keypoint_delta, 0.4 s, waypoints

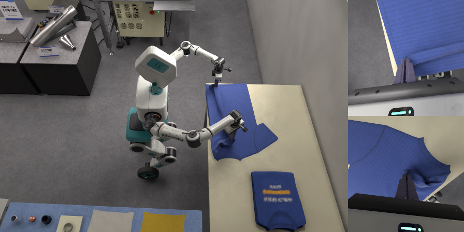R 374 1567 888, 9 100 -1, -84 7 -54, 3. L 310 1598 1394, 1 100 1, -4 1 -100, 4. Base. Camera 2446, -2 83 56, 100 2 0

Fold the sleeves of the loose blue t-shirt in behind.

R483499498476502500483498504 L489500501499500504499500495 B500500500
